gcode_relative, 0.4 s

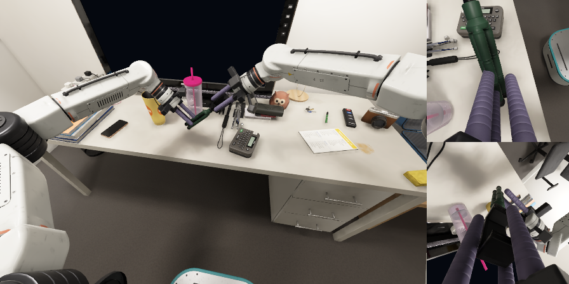R 682 93 239, -1 73 -68, -100 -3 -1, 41. L 672 202 155, 0 -67 -74, -100 -1 0, 21. Camera 136 15 598, 69 12 -72, 17 -99 0

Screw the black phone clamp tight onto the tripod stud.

T1 G91 G1 X-0.4 Y-1.4 Z0.0 A-9.8 B30.3 C-32.8 S31.8
T2 G91 G1 X0.5 Y0.0 Z-0.1 A0.0 B0.0 C0.0 S17.1
